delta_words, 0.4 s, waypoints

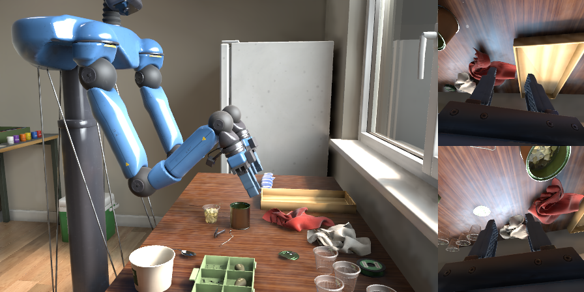R 105 315 1050, 45 89 -8, 18 0 98, 49. L 135 315 1296, 40 89 -19, 43 0 90, 50. Base. Camera 1215, 0 17 99, 100 0 0

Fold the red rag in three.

R left 1 up 1 L left 1 tipaway 0 B534500501
